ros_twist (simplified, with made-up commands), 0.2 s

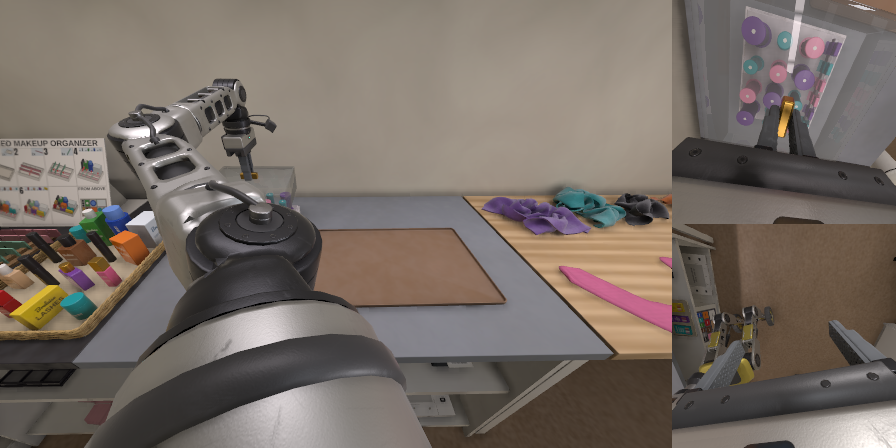R 281 -412 1224, 0 0 -100, 0 -100 0, 110. L 25 757 1006, 0 0 -100, -30 -95 0, 14. Base. Head 71 36. Camera 68 83 1273, 26 77 -58, 95 -32 0

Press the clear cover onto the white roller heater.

right_twist: {linear: {x: 0.000, y: 0.000, z: 0.000}, angular: {x: 0.00, y: 0.00, z: 0.00}}
right_gripper: {position: 0.110}
left_twist: {linear: {x: 0.003, y: 0.001, z: -0.122}, angular: {x: 0.00, y: 0.00, z: 0.00}}
left_gripper: {position: 0.000}
cmd_vel: {linear: {x: 0.000, y: 0.000}, angular: {z: 0.00}}
head: {pan: 0.00, tilt: 0.00}
